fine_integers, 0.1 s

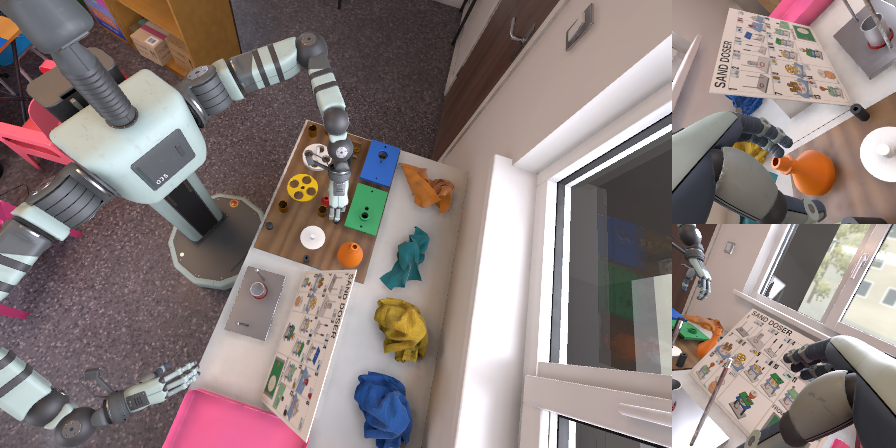R 470 -350 977, 2 67 -74, 66 55 51, 81, tips 13 -10 103, 18 89 104, 3 90 105, -11 90 102. L 501 236 961, 1 2 -100, -66 75 0, 55, tips 13 -5 105, 20 -73 105, 5 -73 106, -9 -34 55. Base. Camera 672 -111 1829, -14 33 -93, 79 60 10
47009,-35005,97669,-9677,-25565,-9882,8060,1254,-1036,10329,1773,8899,10427,332,8963,10528,-1053,8991,10218,50057,23641,96066,-10966,29266,177,5454,1284,-545,10465,1994,-7257,10539,543,-7261,10551,-864,-3399,5529,0,0,0

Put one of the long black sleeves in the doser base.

47043,-34956,97668,-9676,-25564,-9880,8060,1251,-1032,10330,1776,8897,10428,329,8961,10529,-1056,8988,10219,50508,27436,93322,-10412,29696,-16,5464,1290,-495,10463,1992,-7205,10545,540,-7278,10553,-864,-3357,5464,16,-15,-3
